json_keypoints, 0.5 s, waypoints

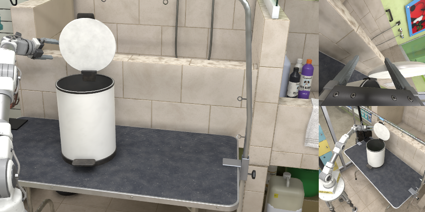R 472 697 446, 90 35 -27, 42 -46 79, 80. Camera -138 -988 906, 53 75 -39, 82 -57 2
{"arm": {"points": [364.5, 654.2, 478.8, 451.1, 719.3, 407.2, 492.7, 673.8, 485.4]}}

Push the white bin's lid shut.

{"arm": {"points": [298.6, 584.1, 507.6, 364.2, 652.2, 418.6, 424.3, 605.3, 482.6]}}
